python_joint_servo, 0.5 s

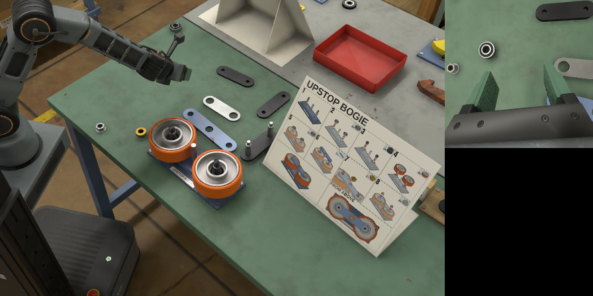R joints 58 27 109 -105 -33 -109, 419 -393 123, 70 -14 -70, -19 -98 0, 69. Torso joints 505. Base. Camera -725 -828 1229, 61 15 -78, 24 -97 0
arm.servo_j([1.015, 0.465, 1.908, -1.838, -0.570, -1.901])
arm.gripper.move(0.069)
torso.move(0.505)
base.move(0.000, 0.000, 0.000)

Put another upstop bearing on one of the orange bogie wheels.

arm.servo_j([0.816, 0.586, 1.804, -1.790, -0.568, -1.930])
